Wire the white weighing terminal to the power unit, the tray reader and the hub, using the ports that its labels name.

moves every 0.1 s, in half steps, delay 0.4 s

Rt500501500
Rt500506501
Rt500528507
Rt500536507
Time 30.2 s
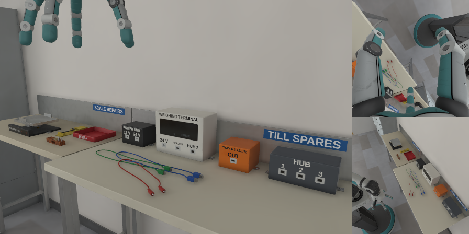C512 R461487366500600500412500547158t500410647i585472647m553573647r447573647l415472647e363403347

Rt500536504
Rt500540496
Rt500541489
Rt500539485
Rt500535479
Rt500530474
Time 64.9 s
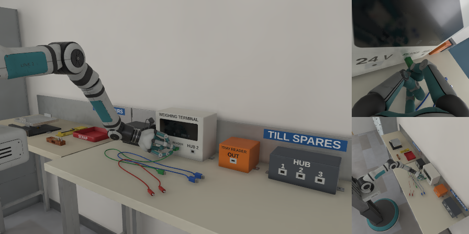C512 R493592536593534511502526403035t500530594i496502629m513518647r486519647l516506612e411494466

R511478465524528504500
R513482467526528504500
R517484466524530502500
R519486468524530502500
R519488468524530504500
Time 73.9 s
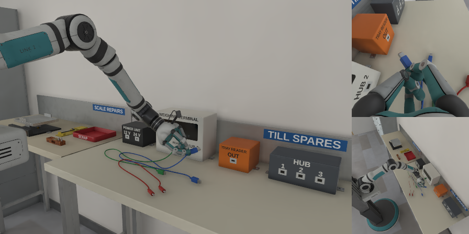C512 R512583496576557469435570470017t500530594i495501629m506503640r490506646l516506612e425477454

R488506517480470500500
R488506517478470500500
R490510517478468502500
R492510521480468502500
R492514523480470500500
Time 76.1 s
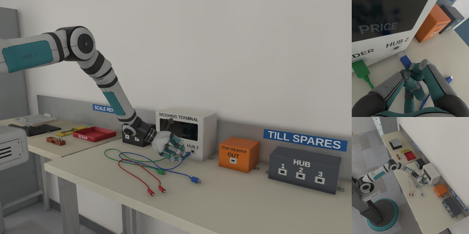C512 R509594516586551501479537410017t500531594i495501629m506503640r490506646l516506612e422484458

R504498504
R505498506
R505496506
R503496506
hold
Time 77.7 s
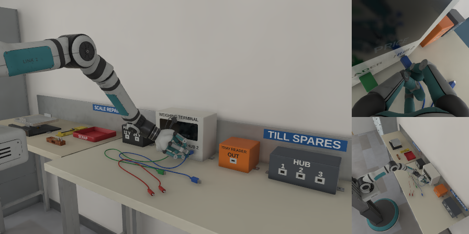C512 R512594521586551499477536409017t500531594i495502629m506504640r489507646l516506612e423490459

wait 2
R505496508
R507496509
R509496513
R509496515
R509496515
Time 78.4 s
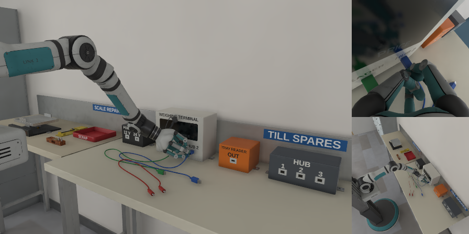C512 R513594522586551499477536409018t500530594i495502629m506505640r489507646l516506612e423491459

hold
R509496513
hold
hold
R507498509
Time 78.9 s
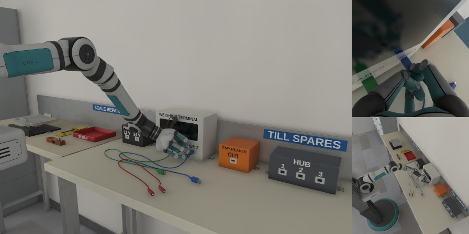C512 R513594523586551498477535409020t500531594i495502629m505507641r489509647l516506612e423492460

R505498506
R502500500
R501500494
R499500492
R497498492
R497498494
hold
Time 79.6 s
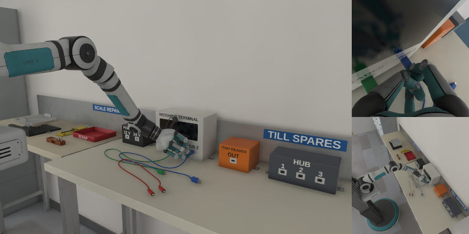C512 R513594522586551499477536409019t500531594i495502629m505506640r489508646l516506612e423491460

hold
R500496502
R503496508
R503494508
hold
R503496506r513492492
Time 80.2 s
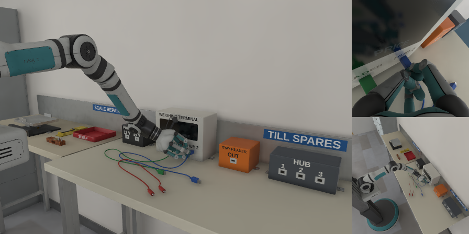C512 R513594522586551500478536409017t500530594i495501629m505504640r489506646l516506612e423490459

hold
Rm501503500r499504499
Rm505507500r494507500
Rm505507500r494507500
Rm506507499r493506499
Rm506507499r494506499
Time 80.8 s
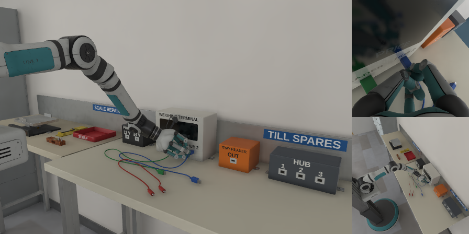C512 R513594522586551499477536409018t500530594i495502629m505505640r488507646l516506612e423491459

Rm506508504r500503501
Rm502504505r504502501
Rm498500503r506500501
Rm498499503
Rm499500503r502500500
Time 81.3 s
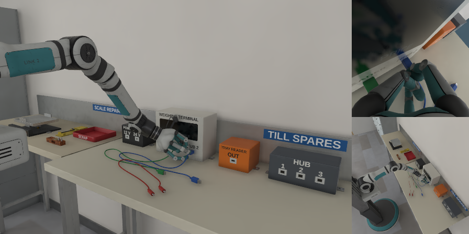C512 R514594523586551500478536409034t500531594i495502629m512514639r480517645l516506612e423491460

Rr501500500
Rr501500500
hold
R498496498
R492492499
R482486500
R472480501
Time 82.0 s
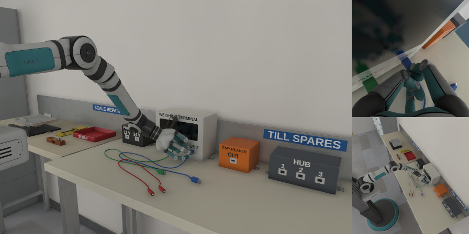C512 R514594523586551500478536409034t500530594i495502629m513518646r486518646l516506612e423491459

R466474499
R466472485504504500500
R469470473508510499500
R473472466514518501500
R473476468520526500500
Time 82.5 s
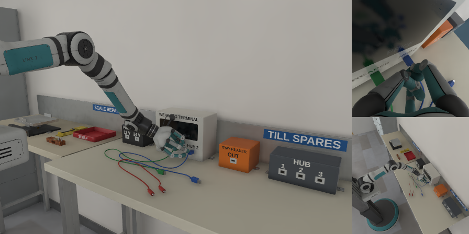C512 R510591524586551500478536409034t500531594i495502629m513518646r486518647l516506612e421488460

R475480472522532500500
R476482476522532500500
R476486480522532500500
R478488480524532500500
R478490480524532500500
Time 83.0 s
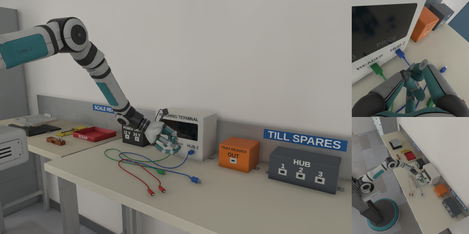C512 R502585518586551495468545417034t500530593i495502629m513518646r486518647l516506612e417478459

R478492480522532502500
R478494480522532502500
R480494482524532500500
R480496482524532500500
R478498482522532500500
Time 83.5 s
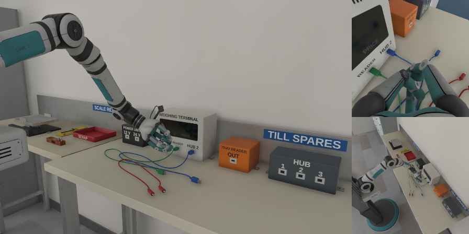C512 R495581512582554480445562444034t500531594i495502629m513518646r486518647l516506612e414475459

R478498480522532500500
R480500480524532500500
R480502480524532500500
R480506482522530502500
R478508482522530502500
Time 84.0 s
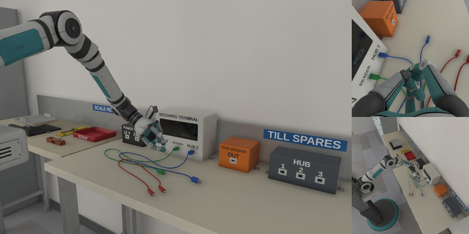C512 R488581507574560469433571476034t500531594i495502629m513518646r486518647l516506612e412473459

R480508480524532500500
R480512480524532500500
R480516482522530500500
R483518486520528500500
R485520487518524500500
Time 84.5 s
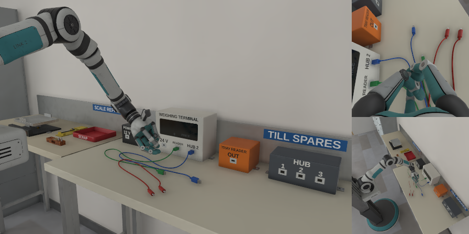C512 R482583503564567463432572511034t500530595i495502629m513518646r486518647l516506611e412471458

R489522489512516501500
R491524491506508501500
R495520494
R498512496
R500504498
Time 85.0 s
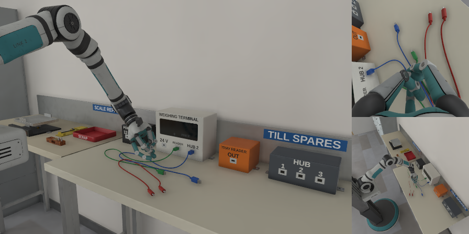C512 R477588499555574461439568541034t500531594i495502629m513518646r486518647l516506612e413470457

hold
hold
hold
hold
R507504493
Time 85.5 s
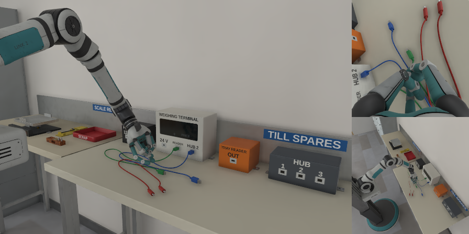C512 R476592498554575461439567543034t500530594i495502629m513518646r486518647l516506612e413472458

R515508487
R520512480
R524514478
R522512480
R517510484
R511512489
R507516493
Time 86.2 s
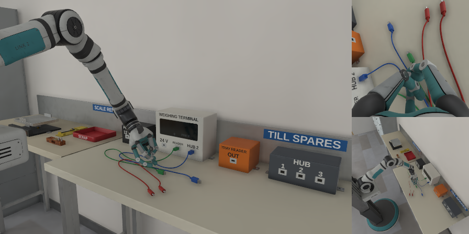C512 R479594496554575461439567543034t500531594i495502629m513518646r486518647l517506612e415473458

R506514495
R504510496
R504506496
R504506496
hold
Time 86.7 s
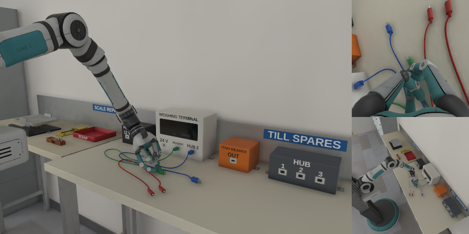C512 R483598493554575461439567543034t500531594i495502629m513518646r486518647l516506612e418475457

hold
Rr501502501
Rr501503501
Rm494493500r507494500
Rm489487492r507493499
Rm488485489r507493500
Rm488486488r508492497
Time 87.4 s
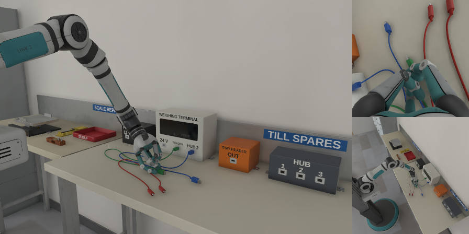C512 R483600493554575461439566543033t500530594i495502629m513516646r487517646l516506612e418476457

Rm486488487r509493496
Rm484491487
Rm483493487
Rm483493487
hold
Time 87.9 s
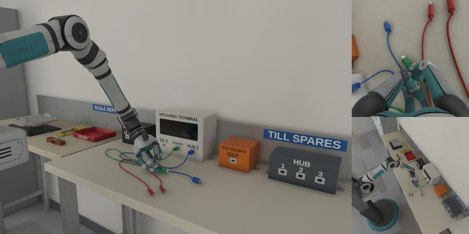C512 R484600493554575461439566543020t500531594i495502629m507504640r489511648l517506612e418476457

Rr510495496
Ri488504484
hold
hold
R500492496
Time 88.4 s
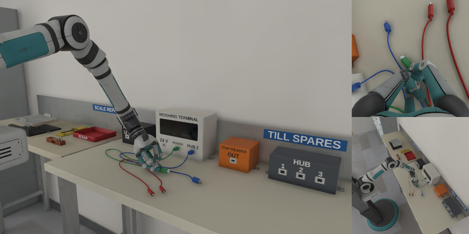C512 R484600493554575461439567543016t500530593i495501629m504503639r491509647l516506612e418476457

R500484496
R500478498
R500474498i488504484
R500472498
R502472498
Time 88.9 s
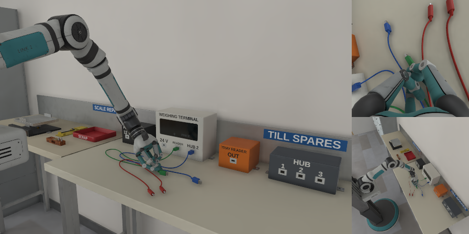C512 R484599493554575461439567543015t500531594i494502629m504503639r493508647l516506611e418476457

R502482498
hold
hold
R491482491
R481466488
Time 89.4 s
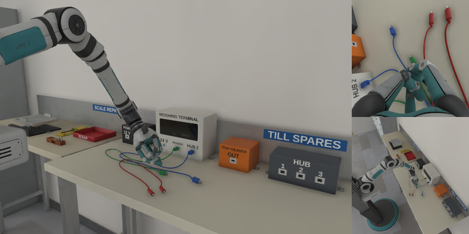C512 R484593493554575461439567543015t500531593i494502629m504503639r493508647l516506612e417471456

R470456497
R463464509
R472492523
R486522527
R498534520
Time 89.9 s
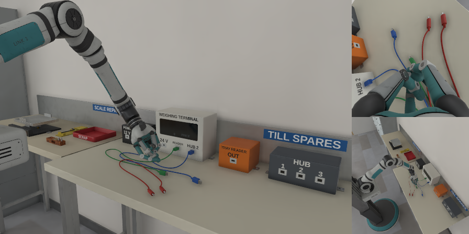C512 R482589492554575461439567543015t500531594i494502628m504503639r493508647l516506611e416467454

R501526512
R501516506
R500508500
R500502500
hold
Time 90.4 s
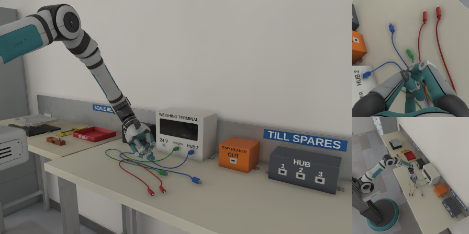C512 R476590497554574461439567543015t500531593i494502629m504503639r493508647l516506611e413469457

hold
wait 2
Rm494501501r501501499
Rm502507505r499504499
Rm505509506r498504499
Rm506508505
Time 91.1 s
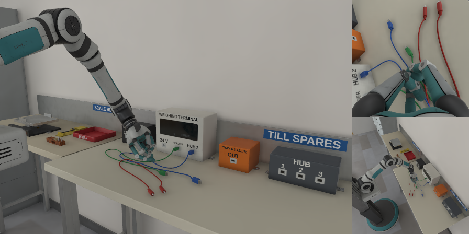C512 R476592498554575461439567543015t500531593i494502629m504503639r493508647l516506611e413472458

Ri487504484
Rr499501500
hold
hold
Ri487504484
hold
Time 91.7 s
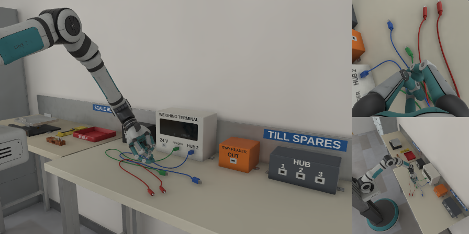C512 R476592498554575461439567543024t500531594i495502629m508512646r491512646l517506611e413472458

hold
R513500487500498500500
R528502475500496500500
R541502464502492500500
R547504460502492500500
R543502464500492500500
R533504471500494500500
R518510482
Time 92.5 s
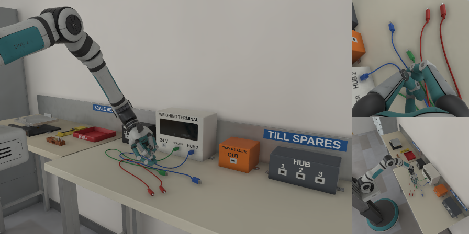C512 R480593495555575462438567542025t500531594i495502629m509513646r490513646l517506611e414471457

R505516493
R500516500
R500512498
R500506496r500501501
Rm500503501r500503502
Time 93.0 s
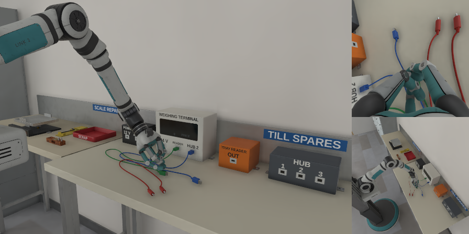C512 R488595488557575465436566539026t500531593i495502629m509513646r490513646l516506612e420469453

Rm500506502r501506503
Rm500508503r501508504
R502502496m500511504r501511505
R507504493m500512504r500513504
R515506487m500513505r499515504
R522506482
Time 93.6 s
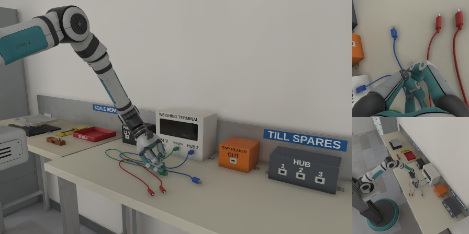C512 R488597488557575466436567539023t500531594i495502629m510511646r491511646l516506612e420471454

R528508477
R526510478m501499499r497498499
R518512482m502497498r496495499
R509506489m502496497r497493498
R504498496m501498499r500496499
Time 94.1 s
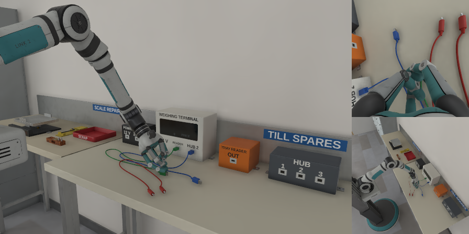C512 R491596487557575466436566539027t500531594i495502629m509514647r492515647l516506612e421471453

Rm499501500r502501500
Rm499502501
Rr502503501
hold
R500492498
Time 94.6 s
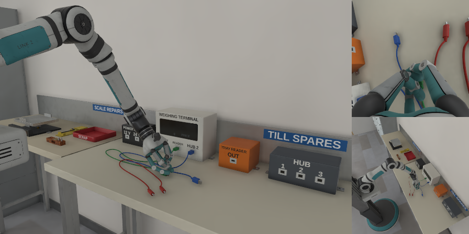C512 R495597484557575465436566539025t500531593i495502629m511511645r488510646l516506612e424471452

R500482498
R493468495
R483460488
R469452491
R454446504
R456464522
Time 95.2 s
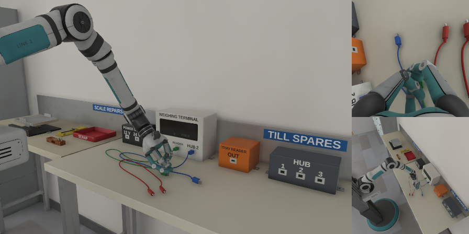C512 R494595484557575465436566539026t500531594i495502629m510513646r490513647l517506612e423470451

R467504533
R483532534
R494534523
R499524510
R500514502
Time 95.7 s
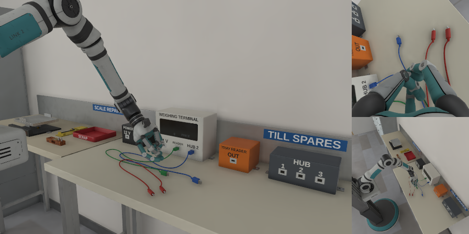C512 R485585486557575466436566539026t500531593i495502629m510513646r490513647l516506612e417460449

R500508500
hold
hold
hold
hold
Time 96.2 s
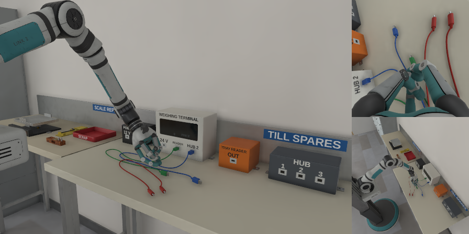C512 R484592491557575465436567539026t500531594i495502629m510513646r490513647l517506611e417467454

hold
Rm503505500r496505499
hold
Rr497504500
hold
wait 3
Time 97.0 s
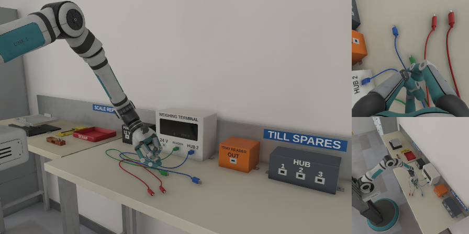C512 R484592491557575465436566539030t500531594i495502629m512516646r488516646l517506612e417468454

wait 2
R504506496500506500500
R508512495500512500500
R510518495500514500500
R508518495500514500500
R508518495
R506516495500504500500
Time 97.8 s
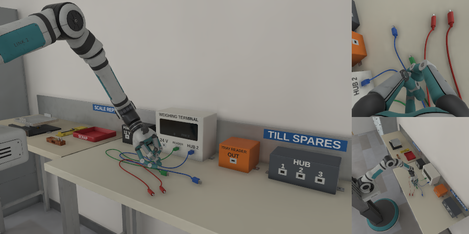C512 R484593491556575464438567541034t500531594i495502629m513518646r487518647l517506612e417469454

R506512495
R503510494
R503508494
R504506496
hold
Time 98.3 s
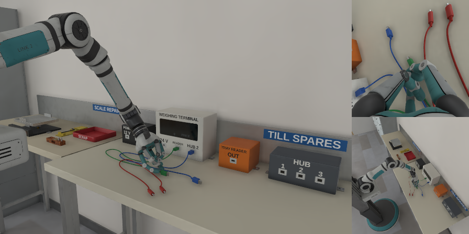C512 R486598491553575459441567546034t500531593i495502629m513518646r487518647l516506612e420475456

Rr500501500
R502502496r499502501
Rr499503501
Rm494493500r506493500
Rm490487492r507491498
Rm488485489
Rm488486488
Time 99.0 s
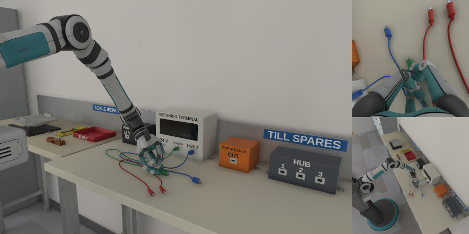C512 R486599490552575459441566546032t500530594i495502629m513517646r487517646l517506611e420476456

Rm486489487r505497498
Rm485490486
Rm484492487
hold
Rm485492487
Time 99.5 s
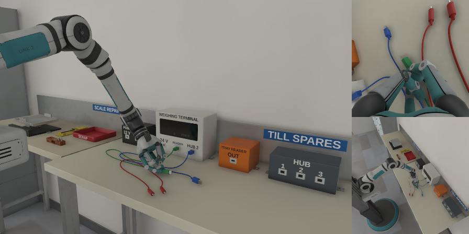C512 R487600490553575459441567546020t500531594i495502629m507505640r489509646l517506612e420477456

hold
hold
R500492498
R500484498
R500476498
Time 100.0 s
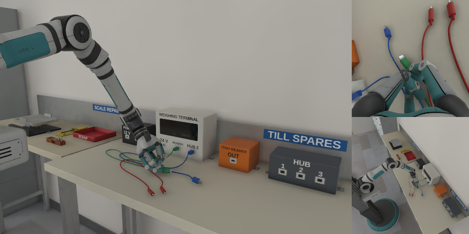C512 R487600490553575459441567546019t500530594i494502629m505504639r487509647l516506612e420477456

R500474498
R502472496
R502474496
R502482498
R500492498
hold
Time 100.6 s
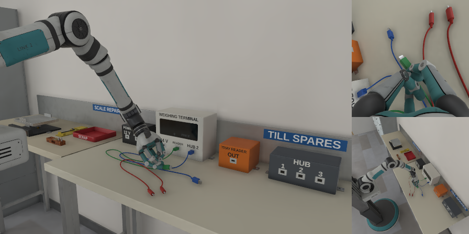C512 R486596490553575459441567546019t500531594i494502629m505504639r487509647l516506611e420474455

hold
R508480497498496500500
R518464494494490501500
R530458493486480499500
R537468493480472500500
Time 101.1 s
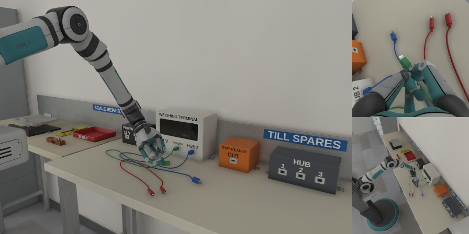C512 R487592490553575459441567546019t500531593i494502629m505504639r487509647l516506612e419471454

R546474494478470500500
R547480492478470500500
R547484490478468500500
R545488490478468500500
R545492490478468498500
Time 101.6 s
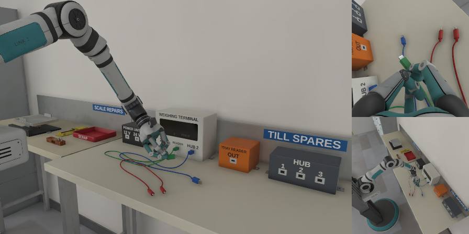C512 R491586489557572460437570534019t500531594i494502629m505504639r487509647l516506611e420468452

R547494490478468498500
R547496492478470500500
R547496492478470500500
R547500490480468500500
R547502490480468500500
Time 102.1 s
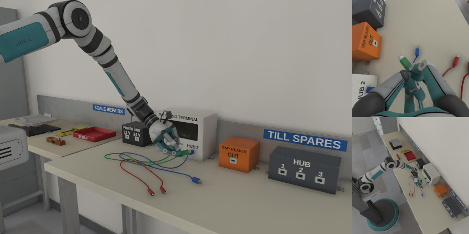C512 R504581487567564463431573500019t500531593i494502629m505504639r487509647l516506612e423468450

R547504490478468500500
R548506494478468498500
R550508493478470498500
R550510493478470500500
R550512493480468500500
